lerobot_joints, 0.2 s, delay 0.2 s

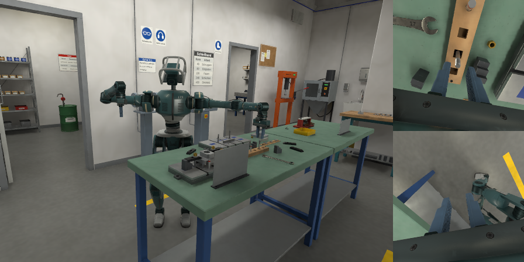R joints 121 84 -94 122 -72 110 118, 318 -362 223, 0 0 -100, -97 -24 0, 26. L joints 88 69 -80 50 -95 96 -71, 457 625 116, 0 -1 -100, -79 -61 0, 28. Torso joints 402. Base. Camera 1966 80 502, -97 6 -23, 6 100 3
{"right_j1.pos": 120.5, "right_j2.pos": 83.7, "right_j3.pos": -94.2, "right_j4.pos": 122.5, "right_j5.pos": -72.1, "right_j6.pos": 110.0, "right_j7.pos": 117.9, "right_grip.pos": 24, "left_j1.pos": 88.1, "left_j2.pos": 68.8, "left_j3.pos": -80.2, "left_j4.pos": 50.3, "left_j5.pos": -95.3, "left_j6.pos": 95.9, "left_j7.pos": -71.2, "left_grip.pos": 25, "t1.pos": 401.9, "forward.pos": 0.0, "left.pos": 0.0, "turn_left.pos": 0.0}

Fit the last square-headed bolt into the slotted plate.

{"right_j1.pos": 120.5, "right_j2.pos": 83.7, "right_j3.pos": -94.2, "right_j4.pos": 122.5, "right_j5.pos": -72.1, "right_j6.pos": 110.1, "right_j7.pos": 117.9, "right_grip.pos": 24, "left_j1.pos": 84.3, "left_j2.pos": 69.0, "left_j3.pos": -80.5, "left_j4.pos": 50.3, "left_j5.pos": -94.1, "left_j6.pos": 91.8, "left_j7.pos": -71.3, "left_grip.pos": 25, "t1.pos": 401.8, "forward.pos": 0.0, "left.pos": 0.1, "turn_left.pos": 0.0}
